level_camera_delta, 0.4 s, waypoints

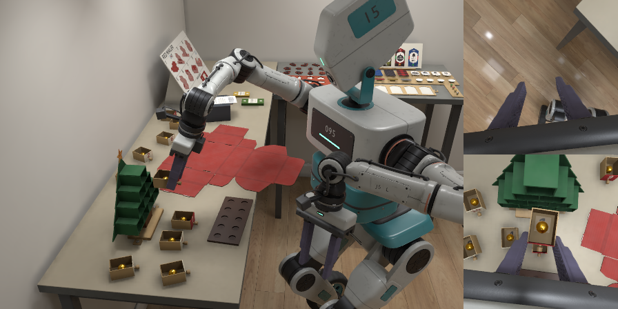R -180 684 1038, -33 94 8, 22 0 98, 46. L 177 766 777, -12 98 -12, -70 0 71, 57. Base. Camera 1649, -1 50 86, 100 3 0

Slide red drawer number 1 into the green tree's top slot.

R477488492500501501499 L500500500 B500500500
